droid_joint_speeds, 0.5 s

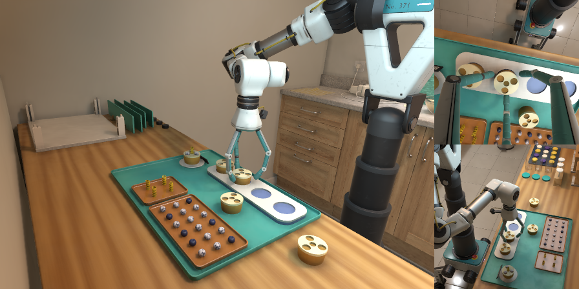R joints 40 55 -67 132 56 -93 -1, 394 -199 40, 0 0 -100, 32 95 0, 67, tips 0 -39 199, 35 20 199, -34 20 199. Torso joints 483. Base. Camera 901 370 414, -55 -76 -35, -82 57 4

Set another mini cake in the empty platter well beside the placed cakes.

[0.24, -0.23, 0.02, -0.14, 0.18, -0.18, -0.24, 0.61, 0.000, 0.000, 0.000, 0.000, 0.000, 0.000, 0.000, 0.000, 0.000, 0.000, 0.000, 0.000, 0.000]
